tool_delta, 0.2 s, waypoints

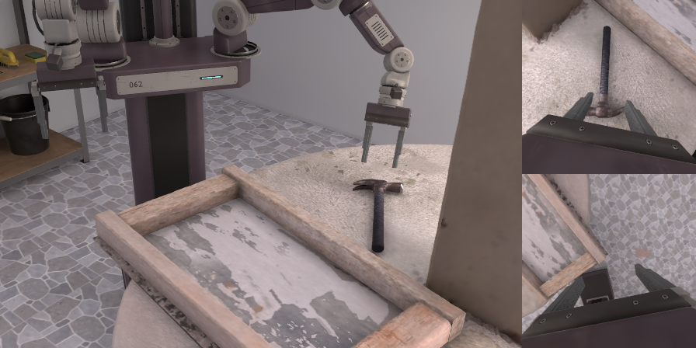R -386 541 1150, 0 100 0, -95 0 -30, 110. L 322 726 1374, -15 90 -41, -94 0 34, 69. Camera 1560, 1 49 87, 100 -2 0

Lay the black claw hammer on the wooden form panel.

R500500500500500500500 L501494506506511490500
